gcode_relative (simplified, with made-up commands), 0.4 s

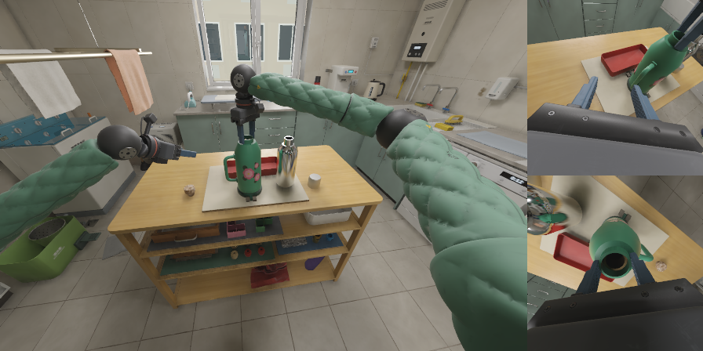R 815 -36 283, 0 0 -100, -71 71 0, 51. L 755 192 267, 69 -49 -53, -57 -82 1, 60. Base. Head -8 35. Camera 152 -9 570, 81 -11 -58, -14 -99 0

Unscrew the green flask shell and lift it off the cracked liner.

T1 G91 G1 X-0.1 Y0.7 Z2.5 A-0.1 B0.1 C0.2 S41.7
T2 G91 G1 X-0.7 Y0.0 Z0.5
